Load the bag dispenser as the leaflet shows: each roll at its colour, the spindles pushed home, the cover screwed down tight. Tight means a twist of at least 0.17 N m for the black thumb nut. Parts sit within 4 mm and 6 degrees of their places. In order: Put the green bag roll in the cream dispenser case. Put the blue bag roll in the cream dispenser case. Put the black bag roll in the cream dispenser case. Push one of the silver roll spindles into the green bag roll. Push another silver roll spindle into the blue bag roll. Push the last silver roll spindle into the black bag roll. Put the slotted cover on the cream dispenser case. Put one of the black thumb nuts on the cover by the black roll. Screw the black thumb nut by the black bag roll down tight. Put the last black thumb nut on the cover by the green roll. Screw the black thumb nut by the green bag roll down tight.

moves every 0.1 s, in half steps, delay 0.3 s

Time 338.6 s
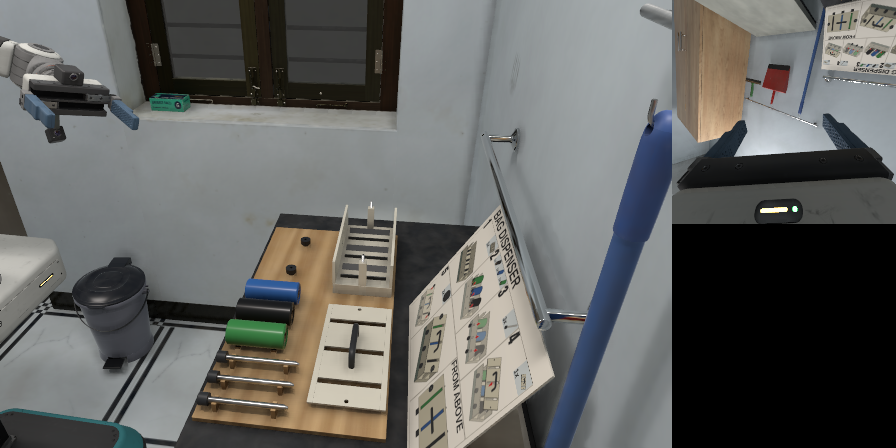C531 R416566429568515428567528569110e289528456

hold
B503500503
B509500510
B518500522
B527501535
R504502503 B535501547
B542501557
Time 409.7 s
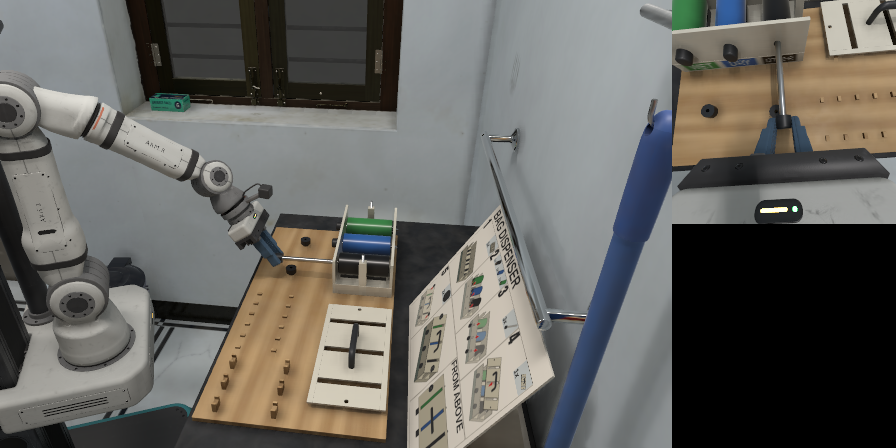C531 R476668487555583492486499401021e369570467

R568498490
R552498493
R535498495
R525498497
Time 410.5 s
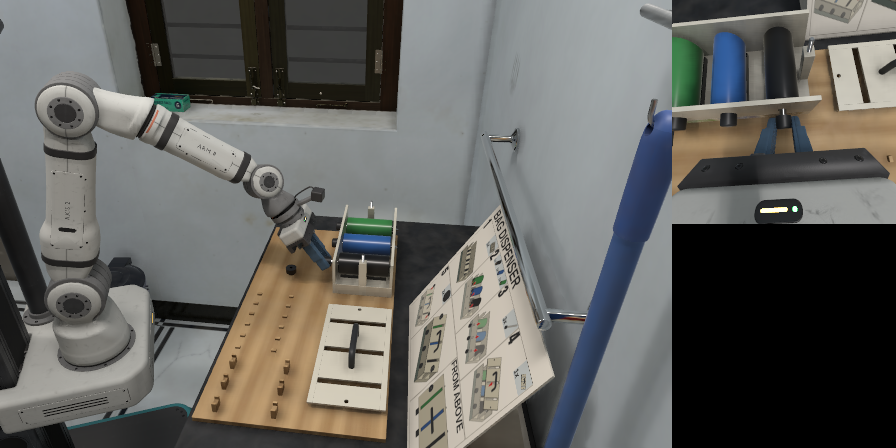C531 R499668484555583492486499401021e388573472

hold
R502500499502500499515
R502500499502500499513
hold
hold
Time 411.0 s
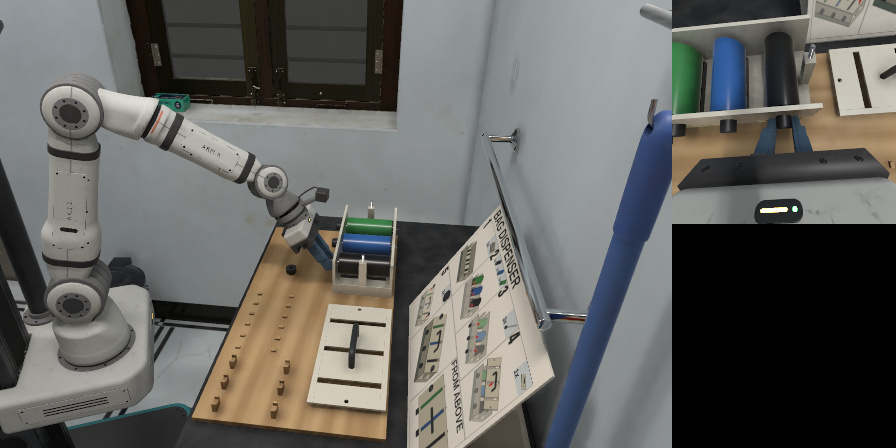C531 R499668484555583492486500401021e389573472

hold
R500498500
hold
hold
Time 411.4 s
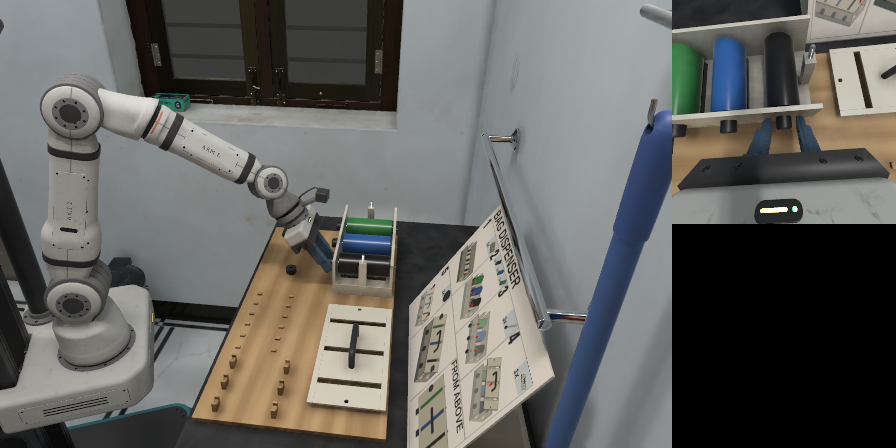C531 R500668484555583493486500401034e389573472

hold
R475494503
R451488503500500500540
R432480486499500498540
R431478461499500498540
R452480430499500498540
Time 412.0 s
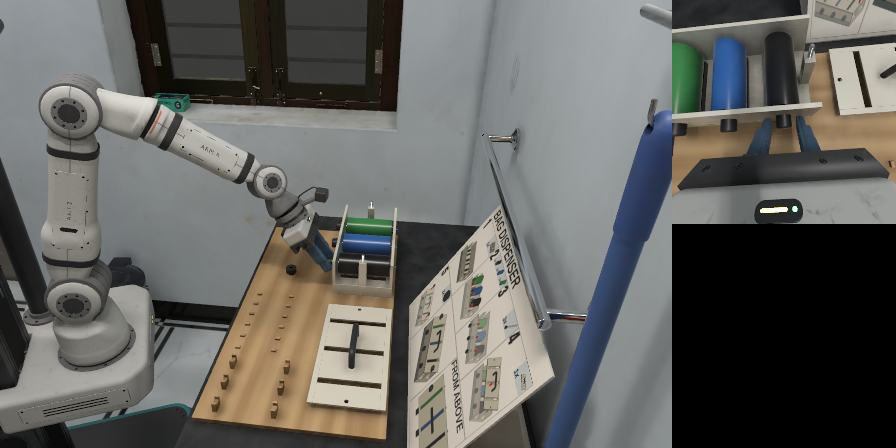C531 R494667484555583493486500401035e383572471

R481486407499500498540
R497490398499500498540
R498488395499500498534
R497486393
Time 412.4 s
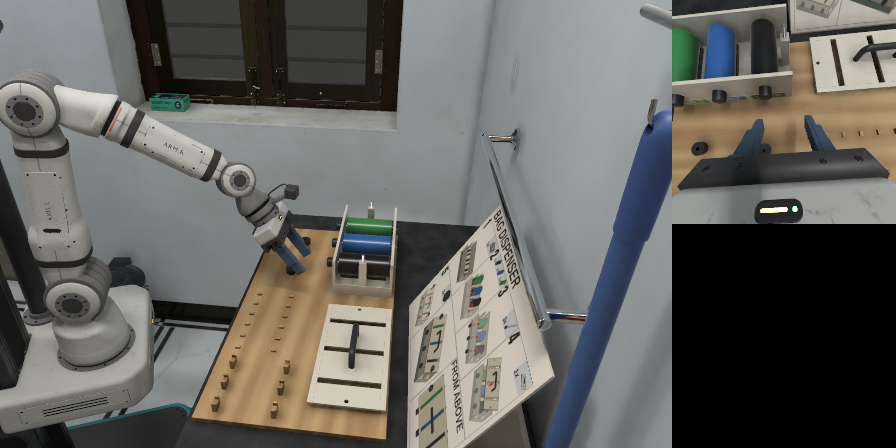C531 R484663471557582493487500401072e370570467

R501488394499502498500
R509490396498502496500
R524492400
R551498415
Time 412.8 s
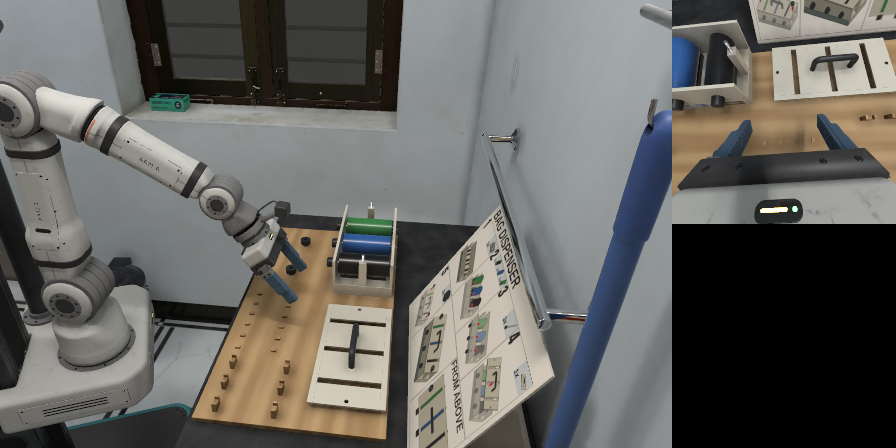C531 R484660449558581493487501401106e368570467

R574502432
R588508457
R590512476499500498500
R568520490
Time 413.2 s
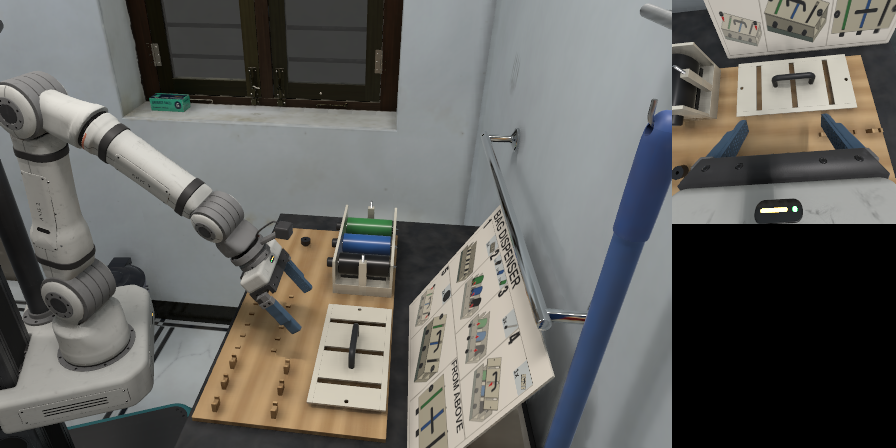C531 R491659432559581493487501401106e380571462

R540524497
R518516501
R507508501
hold
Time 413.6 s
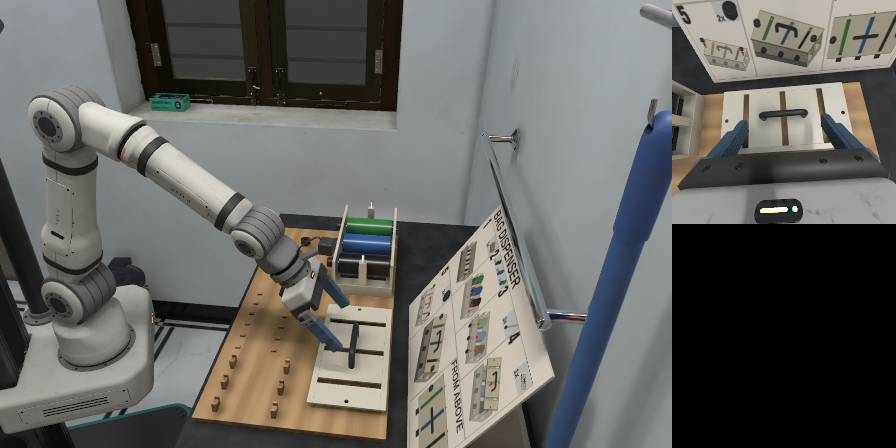C531 R508664427559581493487501401106e394575458

R500500500
hold
hold
hold
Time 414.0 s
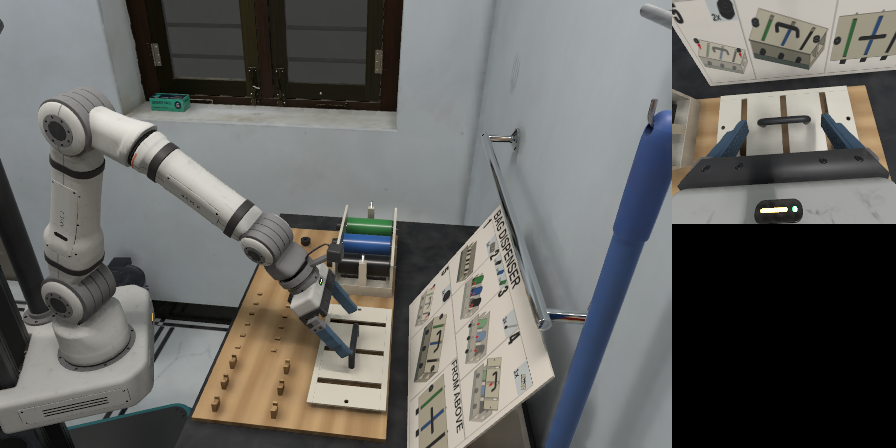C531 R509665427559580493487501401106e396575457

R507520501
R513538500
R517544499
R513538499
R506522499
hold
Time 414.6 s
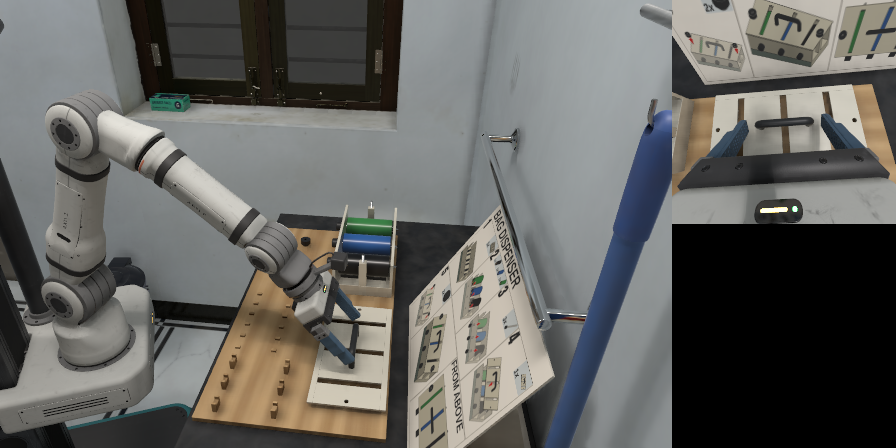C531 R511671426559580493487501401106e400577456

R500498500
hold
R500500500500500500474
hold
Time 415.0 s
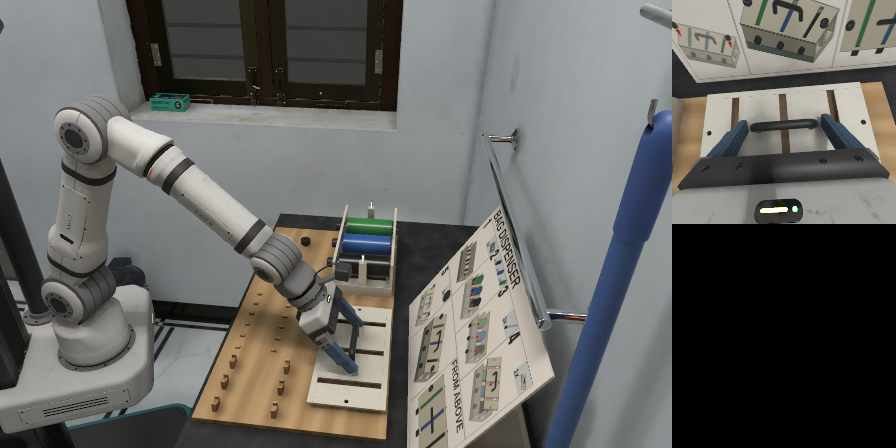C531 R512674426559580493487501401106e402578455

hold
hold
hold
hold
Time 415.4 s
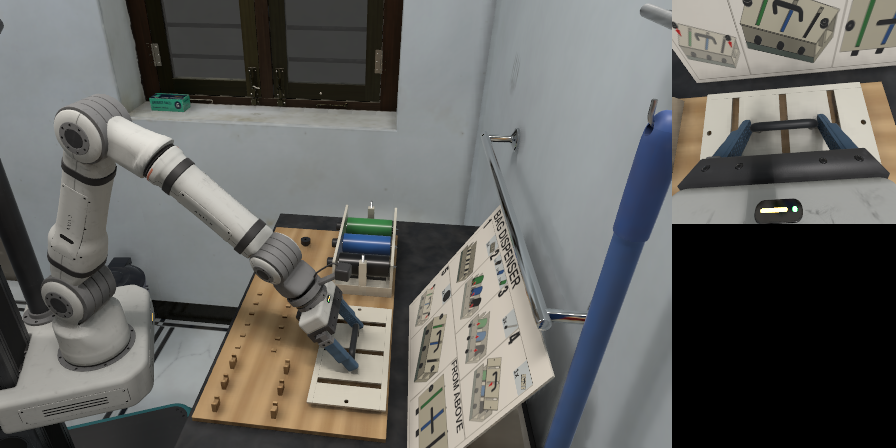C531 R512674426559580493487501401092e402578455

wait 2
R500474500
R500444500
R500416500
R501402502
R501396513
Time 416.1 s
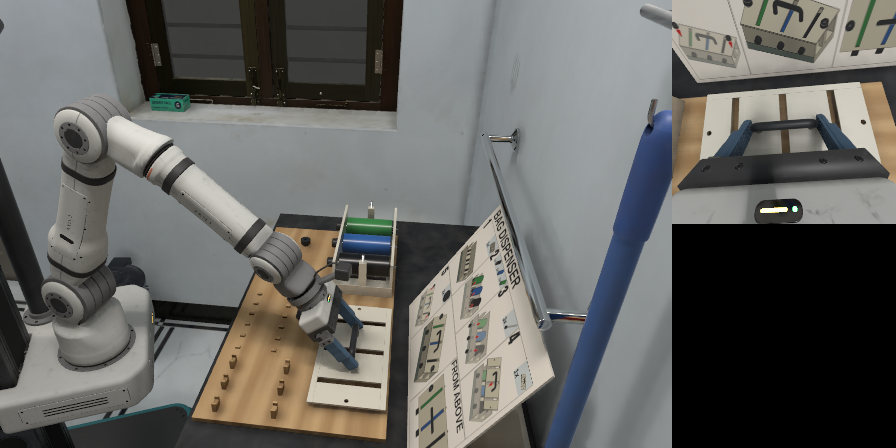C531 R512671426559580493487501401091e400577456

R502404528
R507434558
R511466585
R511490601
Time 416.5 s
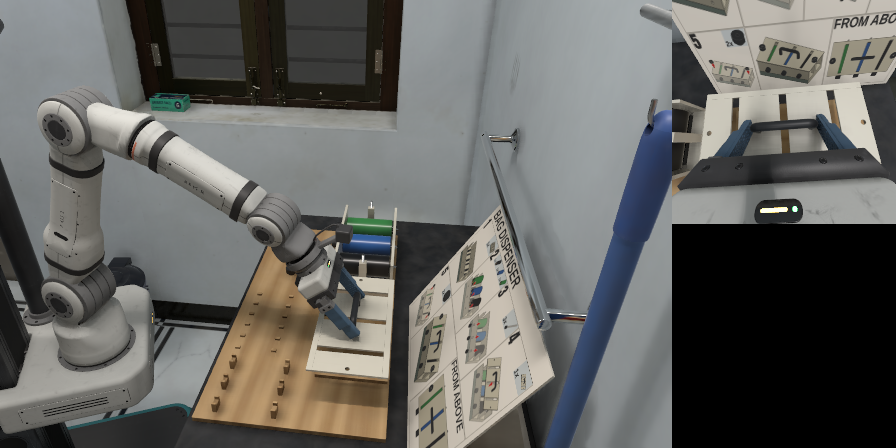C531 R512648429559581492487501401091e392574459

R510500603
R511502605
R513504604
R513504604
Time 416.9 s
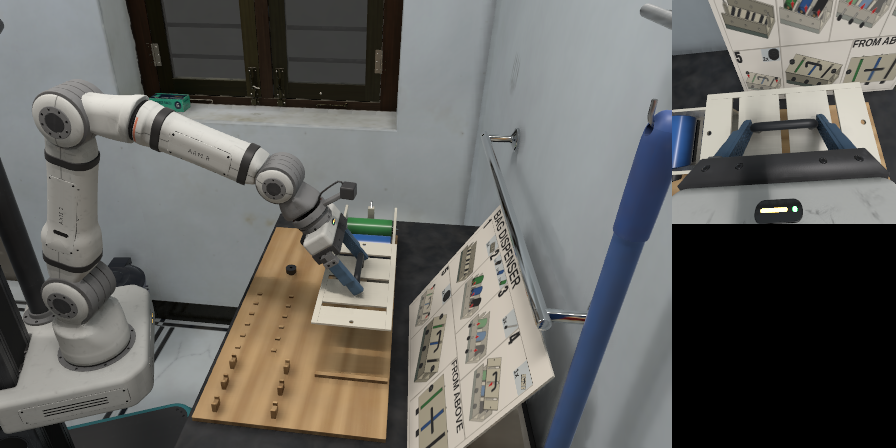C531 R515644446559580492486500401091e391573464

R510502603
R510502603
R510504603
R512504602
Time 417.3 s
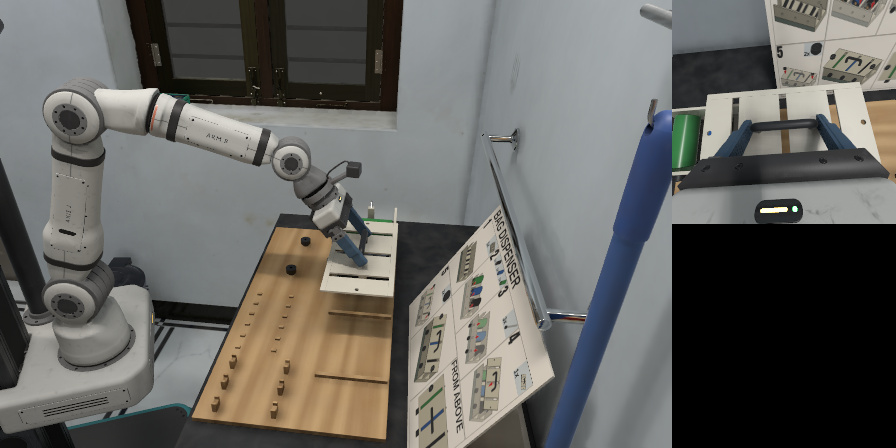C531 R518645472559580491486500401091e394574469

R512502596
R508500574
R504500551
R502498528
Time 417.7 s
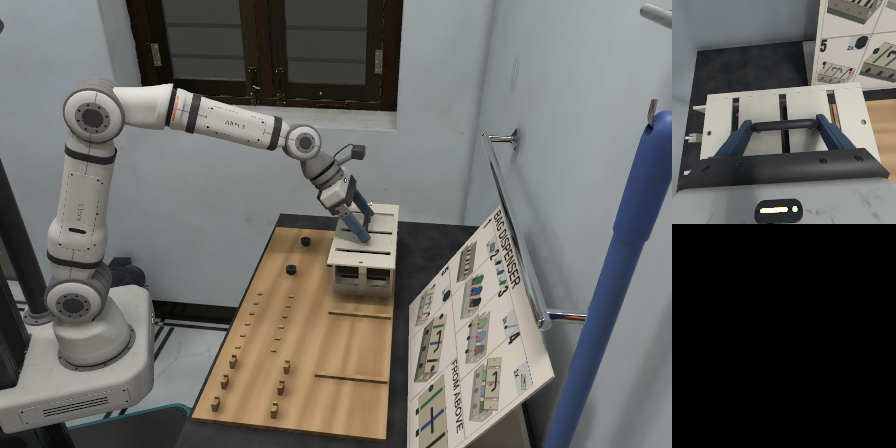C531 R521646491559580491486500401091e399576475

R501500511
hold
R498498501
hold
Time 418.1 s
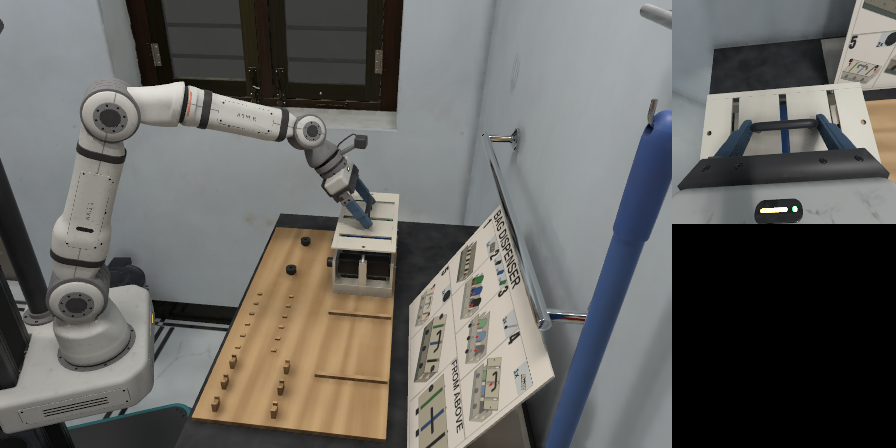C531 R522646501559580492486500401091e401577478

hold
hold
R497506499
R497514499
R497518499499498498500
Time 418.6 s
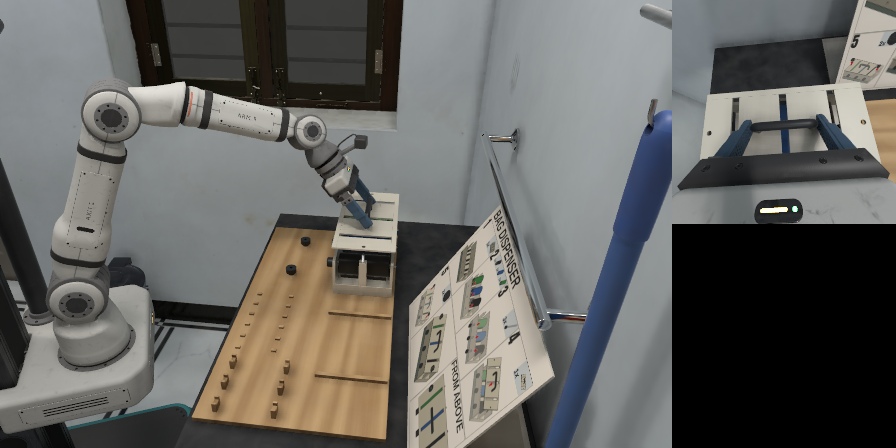C531 R522647501559580492486500401091e401577478

R497516499
R497514499
R500516500
R500520500
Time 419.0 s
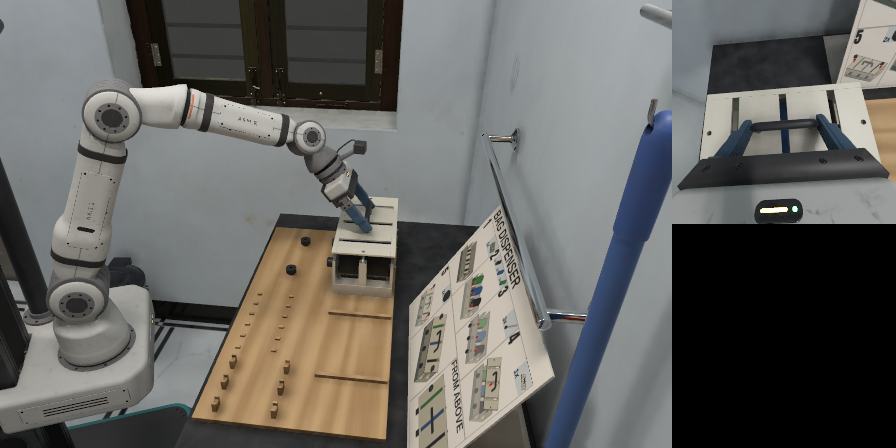C531 R522650501560580492487500401091e401577478

R498516501
R498508501
hold
hold
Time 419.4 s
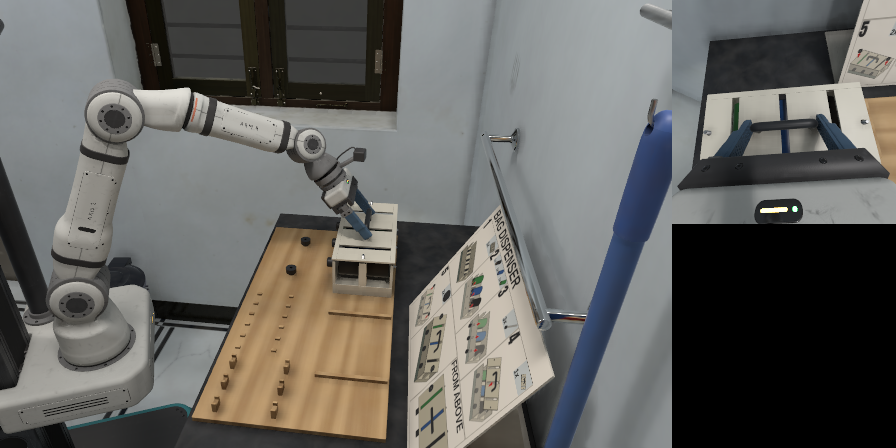C531 R522654501560580492487500401091e402578478

hold
R499500498500500500514
hold
hold
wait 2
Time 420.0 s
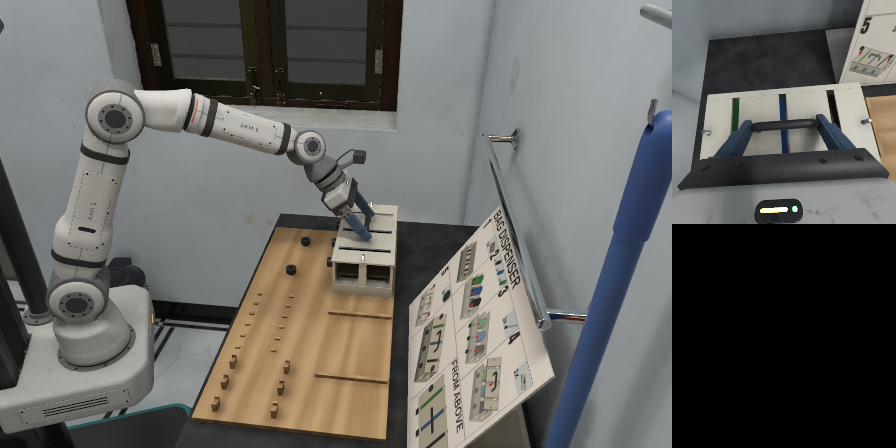C531 R522655501560580492487500401094e403578478

hold
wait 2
R486474502
R468450506499500503460
R443440515501500513460
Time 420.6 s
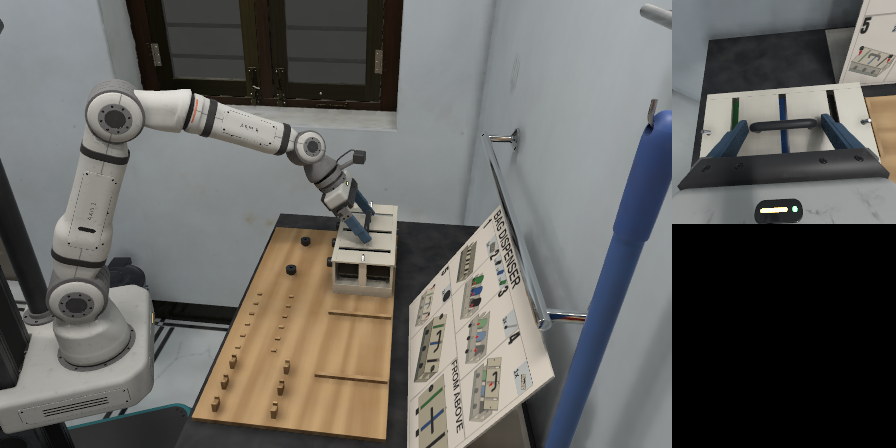C531 R521655501560580492487500401105e403578478

R430450526502500523460
R429470533504500531460
R434490537504500538460
R438500538505500540463
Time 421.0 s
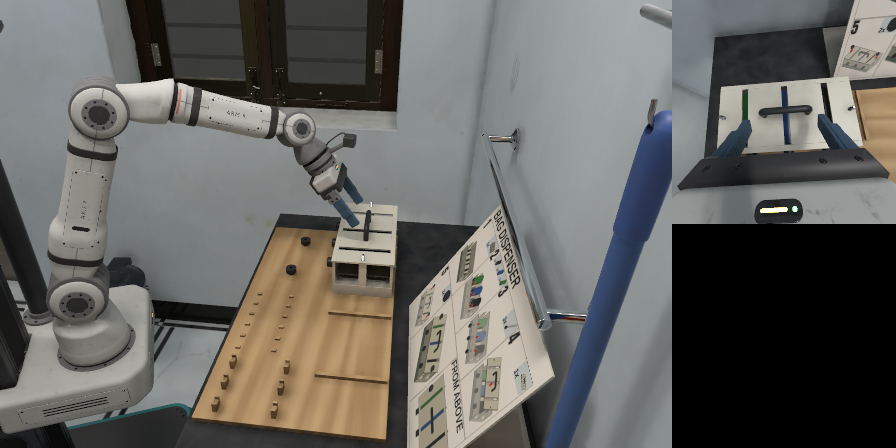C531 R511644504553585493487499401087e394575477

R436502538505500540500
R435504537505500540500
R437514536505500540500
R444544532503502536500
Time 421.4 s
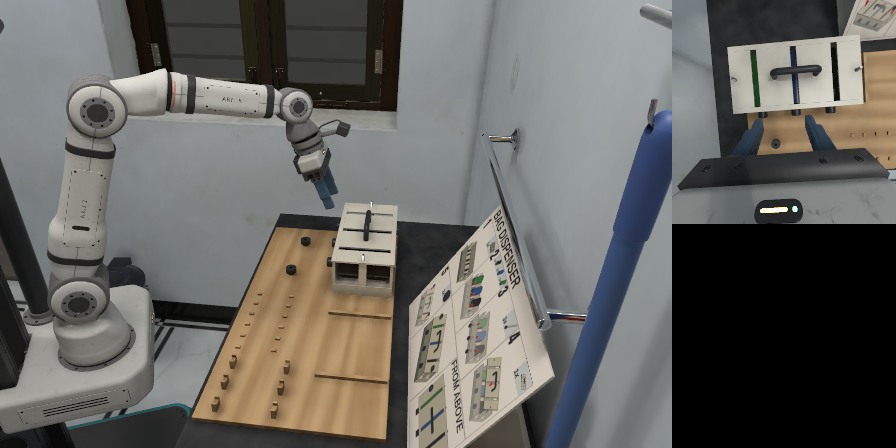C531 R496642512528596496487500401051e395575479

R454574528503500530500
R474596516502500519500
R491600504
R498582501
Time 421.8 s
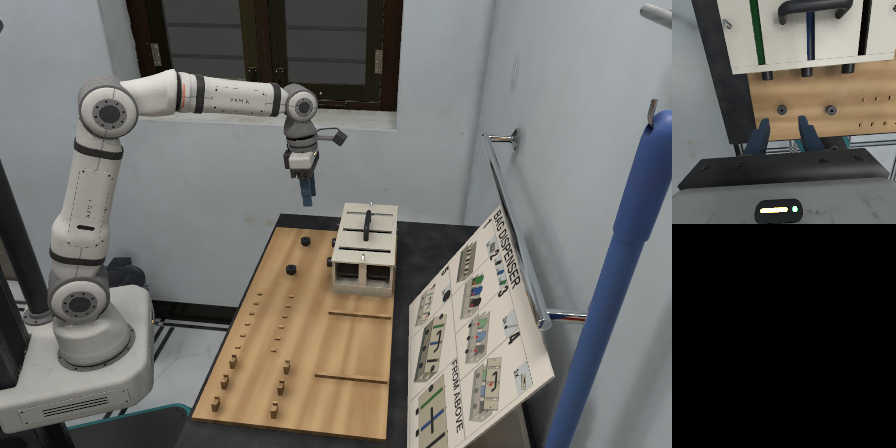C531 R485651519503600499487499401041e400577482

R500556500
R500530500
R500514500
R500504500
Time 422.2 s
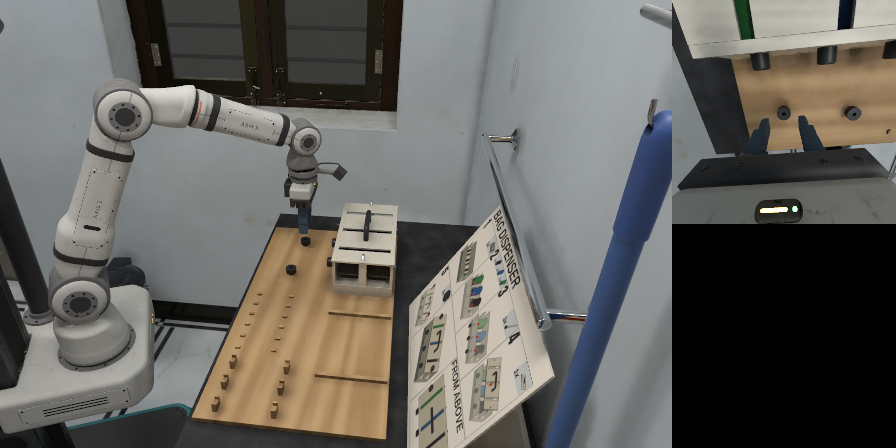C531 R483669520499600499486499401041e404579484

hold
hold
hold
hold
R500514500
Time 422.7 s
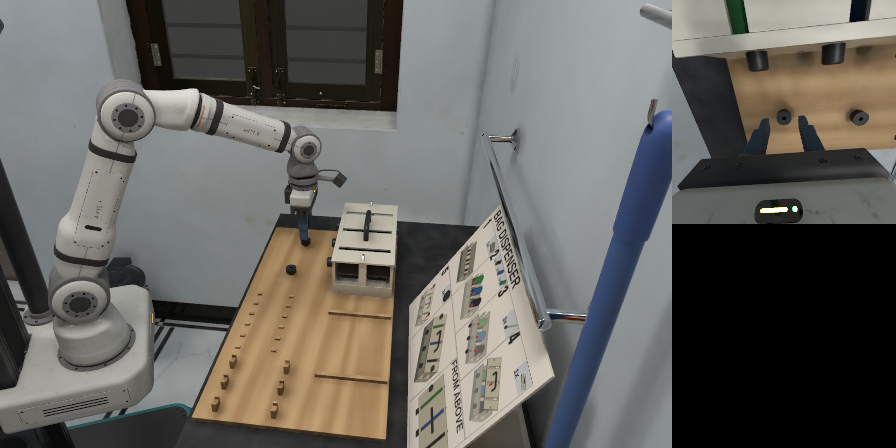C531 R483671520499600499486499401041e405579484

R499530498
R500536500
R500530500
R500516500
R499506498
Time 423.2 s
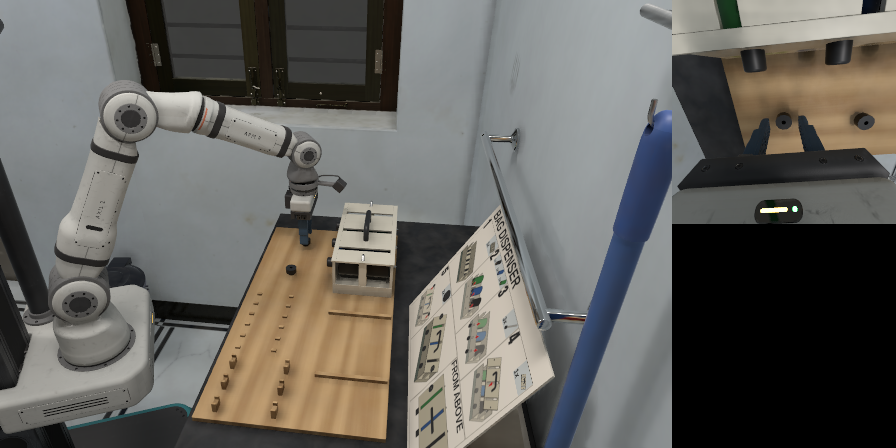C531 R483676520499600499486499401041e406580485

hold
hold
R500498500500500500476
hold
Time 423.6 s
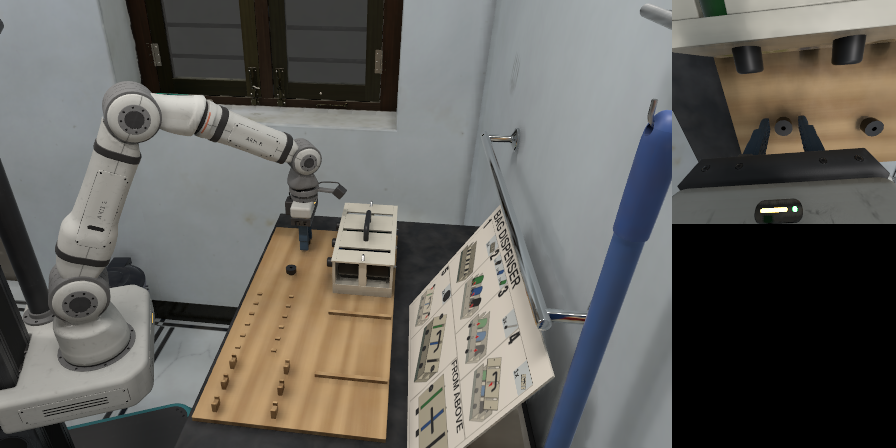C531 R483678520499600499486499401041e407581485

hold
hold
hold
hold
R500500500500500500492
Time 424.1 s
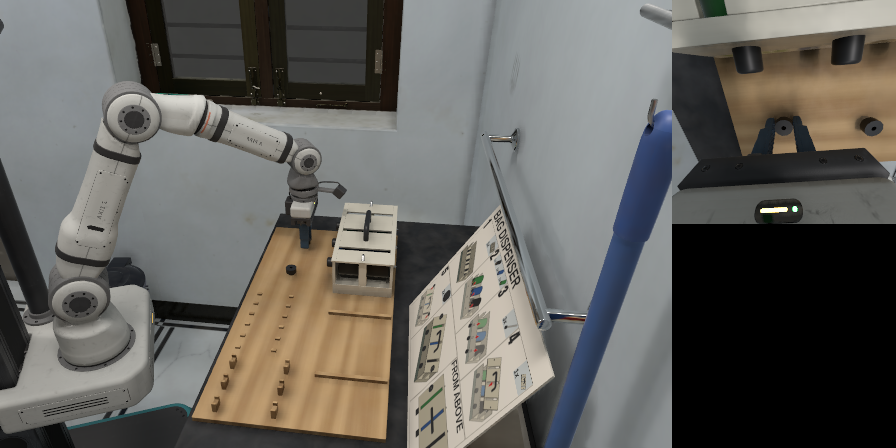C531 R483678520499600499486499401024e407581485

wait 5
R500474500500490500500
R500446500500480500500
R498420501500470500500
R500408500500464500500
R501402497500462500500
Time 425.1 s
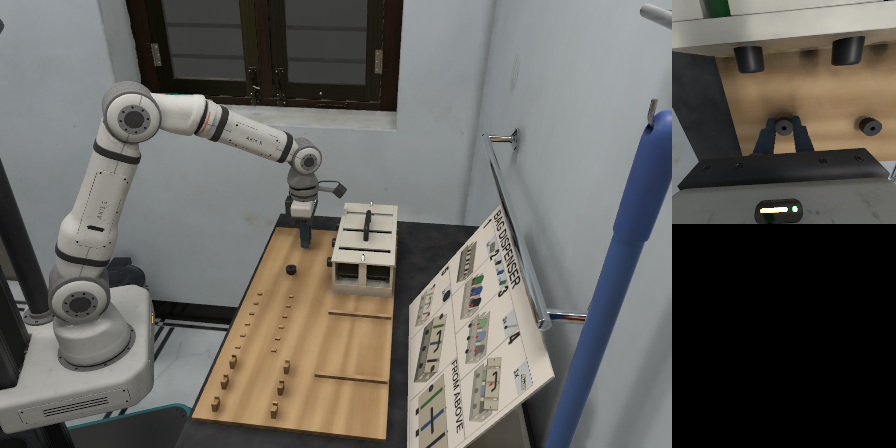C531 R483674520499600499492499400024e405580484

R505404491500462500500
R520418473500464500500
R537438447498466501500
R551466425498474501500
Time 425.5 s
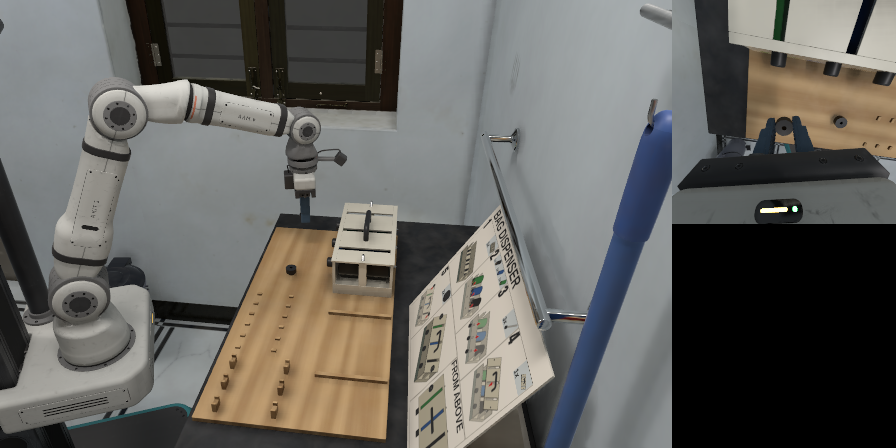C531 R484654520500600499518500402024e400577482

R560490415500480500500
R564500411500482500500
R565502408500484500500
R563502409499484498500
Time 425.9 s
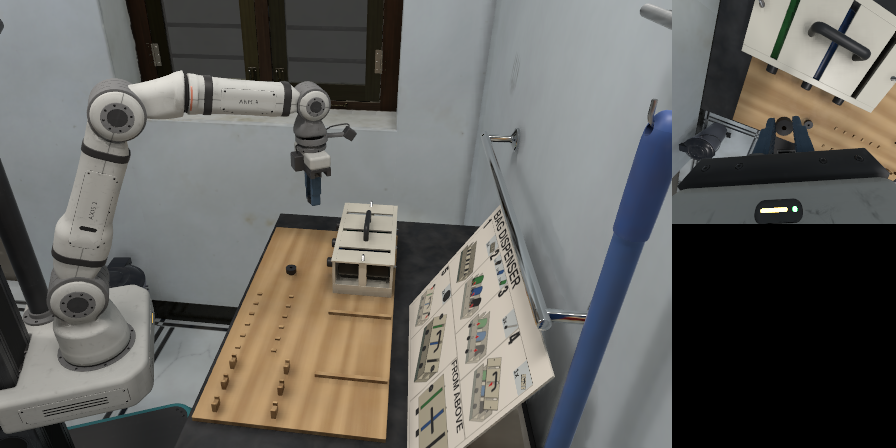C531 R492643507499600499540500408024e406579478

R563502409497484499500
R562504411497484499500
R559510418500486500500
R538524445500490500500
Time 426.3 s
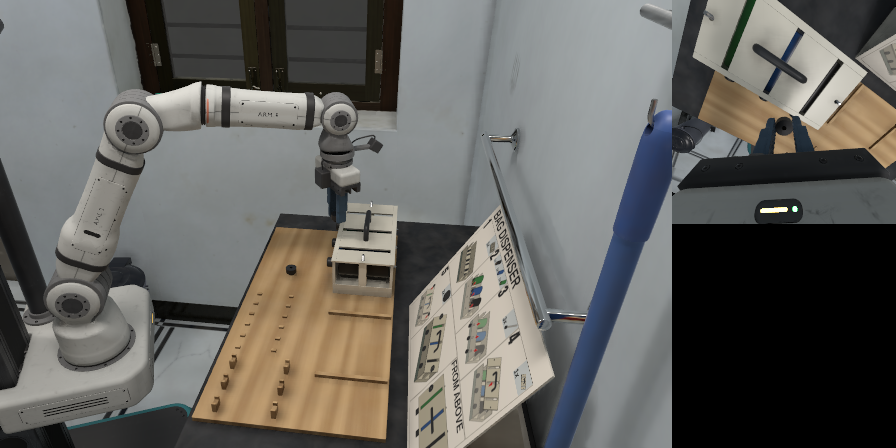C531 R508643485499600500553500415024e416584473

R517534475
R504526494
R501512497499500498500
hold
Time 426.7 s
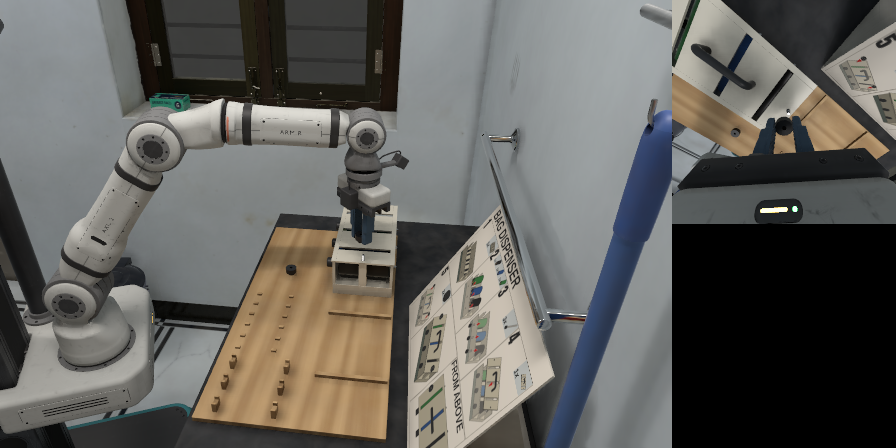C531 R516647472498600500559501419024e424589469

hold
hold
hold
hold
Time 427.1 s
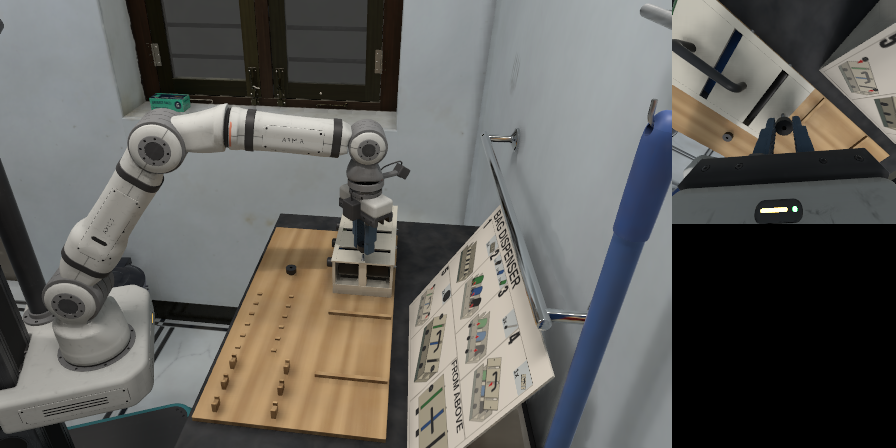C531 R517650472499600499559500419024e424588469

R499506503
R499514503
R499516503
R500514500
R500508500
R500504500
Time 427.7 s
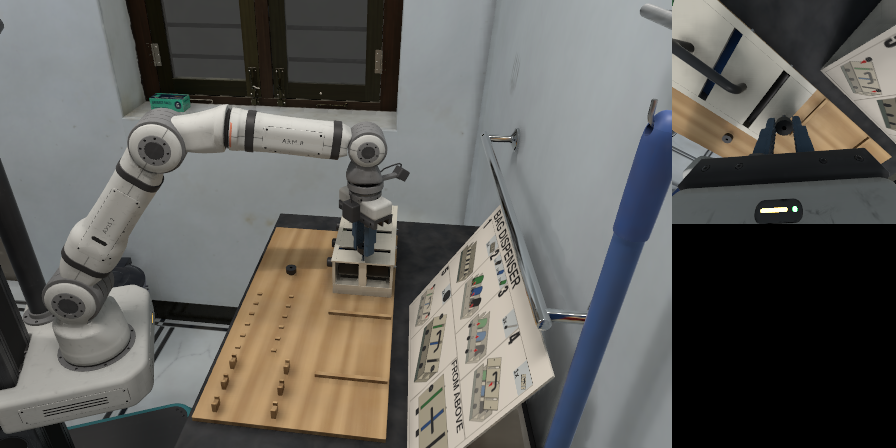C531 R516652472499600499559500419024e424588469

hold
hold
R500506500
R500512500500506500500
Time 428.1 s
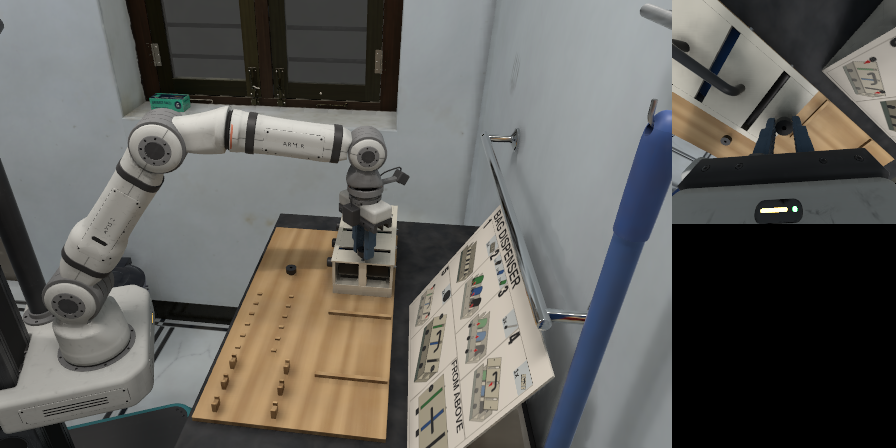C531 R516653472499600499559500419024e424588469

R500508500500542500500
R500502500500582500500
R499502503500600500500
R499502503502604499500
R499502503502604499500
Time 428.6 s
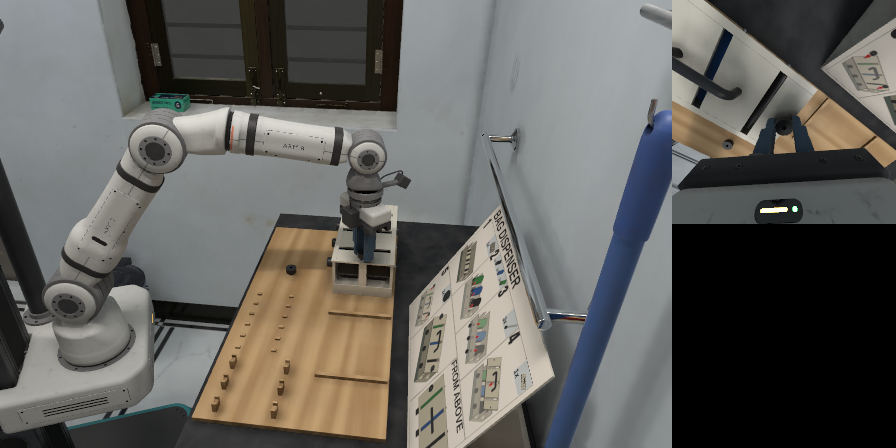C531 R517655472499600499540500408023e424589469

R499502503503604501500
R499502503503604501504
R501502502500604500500
R501502502500604500500
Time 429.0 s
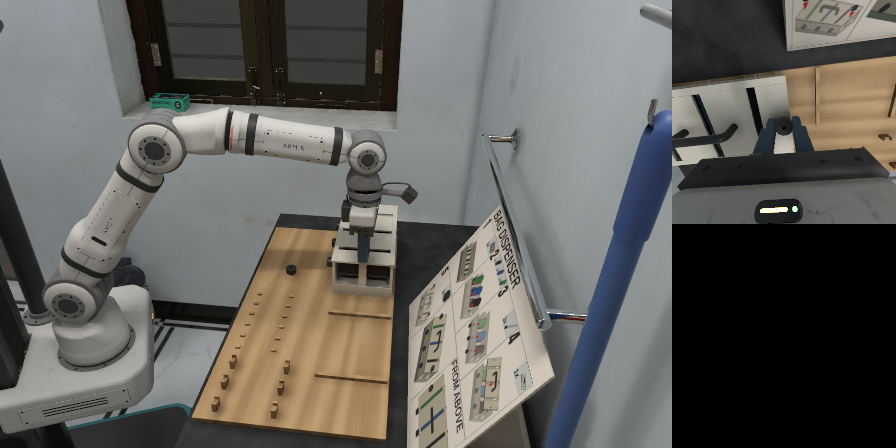C531 R516655472499600499455499411023e424589469

R502502504502604499500
R502502504502604499500
R502502504500602500500
R502502504500602500500
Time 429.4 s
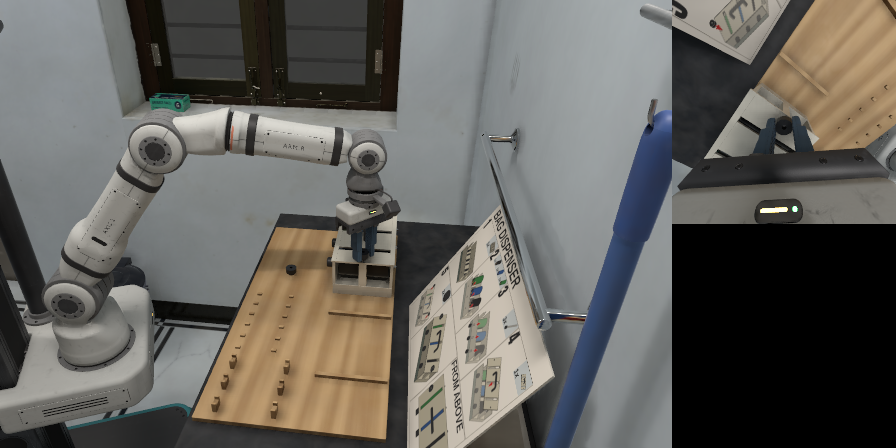C531 R516655472499600499409499459023e424589469

R502502504502604499500
R502500504502604499500
R502500504500604500500
R502500504499604498500
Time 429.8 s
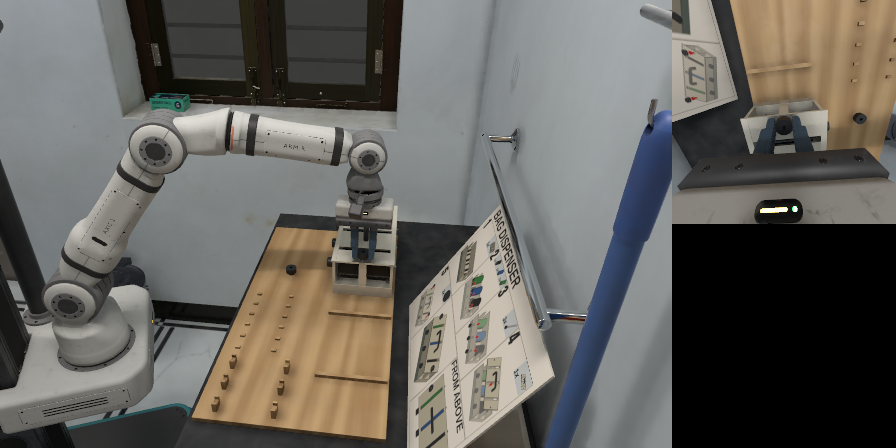C531 R516655472499600499406499535023e425589469

R502500504501596497500
R502500504502560499500
R502500504500522500500
hold
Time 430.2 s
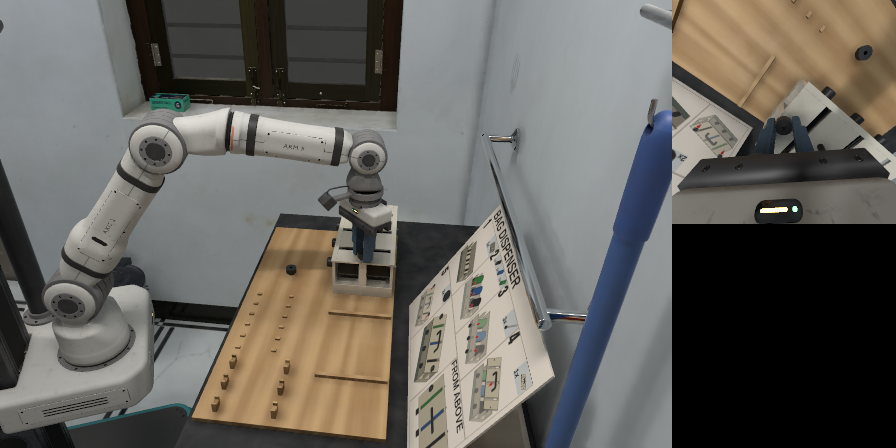C531 R516655472499600499466500594023e424589469

hold
R502500504502498499514
R502500504502498499510
hold
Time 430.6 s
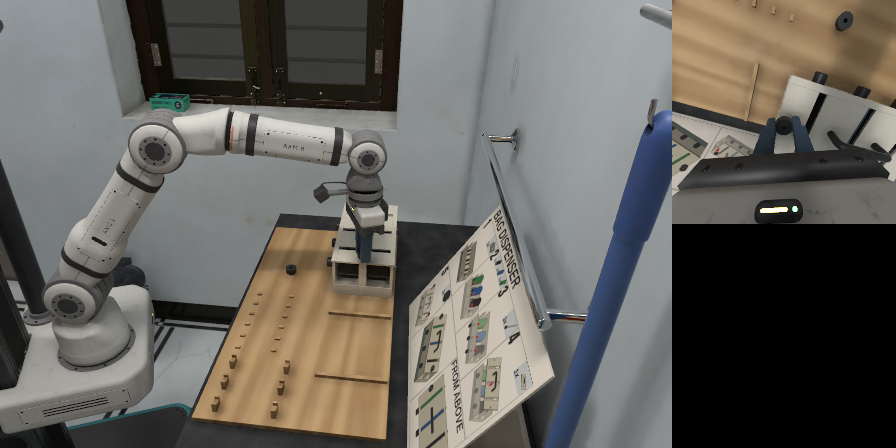C531 R516655472499600499475500597023e424589469

R500500500
hold
R499502498
R501504497500494500500
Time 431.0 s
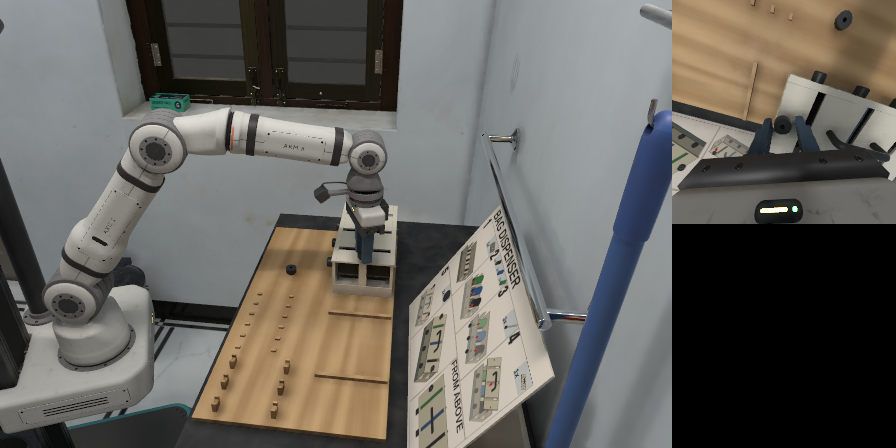C531 R516655473499600500475500597033e424589469

R501504497500454500500
R499502498500412500500
R498500501500394500500
R500498500499390498500
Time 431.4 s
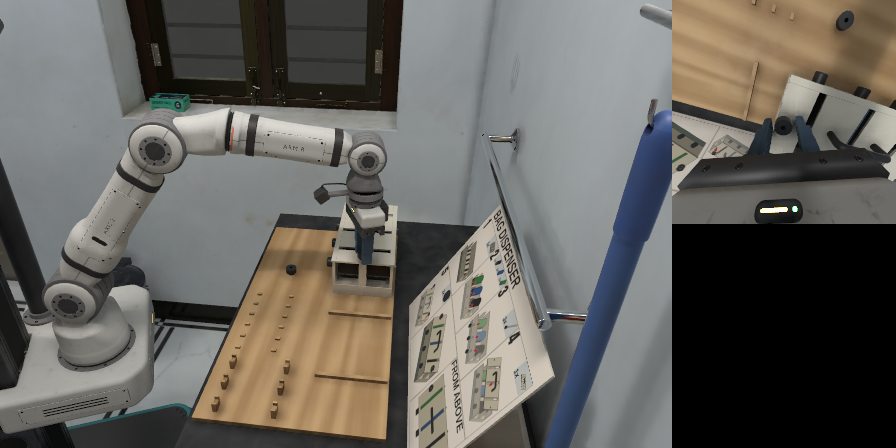C531 R517656472499600500461500592033e425589469

R500498500499388498500
R500498500500388500500
R500500500500390500500
R500500500500390500500
